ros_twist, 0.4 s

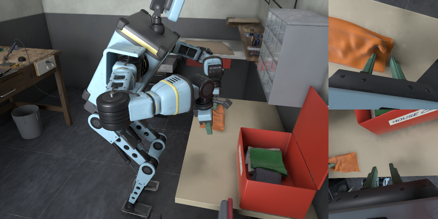R 429 -323 141, 22 24 -95, 6 -97 -24, 34. L 447 115 14, 12 -4 -99, 0 100 -4, 40. Base. Camera 430 -1146 672, -19 85 -49, 97 22 0

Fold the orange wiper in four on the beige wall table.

right_twist: {linear: {x: 0.000, y: 0.000, z: 0.000}, angular: {x: 0.00, y: 0.00, z: 0.00}}
right_gripper: {position: 0.034}
left_twist: {linear: {x: 0.000, y: 0.000, z: 0.000}, angular: {x: 0.00, y: 0.01, z: 0.00}}
left_gripper: {position: 0.000}
cmd_vel: {linear: {x: 0.000, y: 0.000}, angular: {z: 0.000}}
